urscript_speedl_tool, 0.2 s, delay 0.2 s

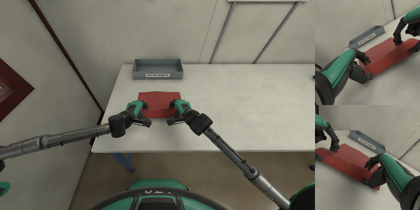R 81 482 355, -25 91 32, -7 -35 93, 33, tips 15 23 125, 24 71 126, 6 71 125, -10 40 66, -21 39 60. L -69 483 349, 25 91 32, -8 35 -93, 33, tips 15 -23 124, 24 -71 125, 6 -71 125, -10 -40 66, -21 -39 59. Base. Head 0 46. Camera 1340, 0 77 64, 100 0 0

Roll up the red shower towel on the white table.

speedl(in_tool([0.012, -0.060, -0.015, 0.00, 0.00, 0.00]), a=5) # right
rq_move(167) # right
set_thumb([0.000, 0.000, 0.000]) # right
set_index([0.000, 0.000, 0.000]) # right
set_middle([0.000, 0.000, 0.000]) # right
set_ring([0.000, 0.000, 0.000]) # right
set_little([0.000, 0.000, 0.000]) # right
speedl(in_tool([0.007, 0.058, -0.025, 0.00, 0.00, 0.00]), a=5) # left
rq_move(169) # left
set_thumb([0.000, 0.000, 0.000]) # left
set_index([0.000, 0.000, 0.000]) # left
set_middle([0.000, 0.000, 0.000]) # left
set_ring([0.000, 0.000, 0.000]) # left
set_little([0.000, 0.000, 0.000]) # left
set_base([0.062, 0.001, 0.00])
set_head([0.00, 0.00])
